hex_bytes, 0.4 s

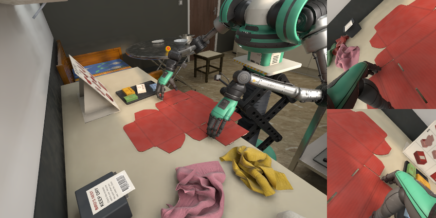R -9 473 909, 14 99 9, -83 17 -54, 96, tips 15 -12 123, 21 102 125, 4 104 125, -13 107 122, -28 104 102. L 202 473 573, 14 99 10, 84 -17 52, 96, tips 15 12 123, 21 -106 124, 4 -106 125, -13 -106 122, -27 -101 104. Base. Camera 1298, -4 54 84, 100 8 0

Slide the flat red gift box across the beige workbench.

7FC8078028008008000008008008008008008008008157FE800800800800800800800800800800800800000800800800800800800800800800800800800800800800800800800
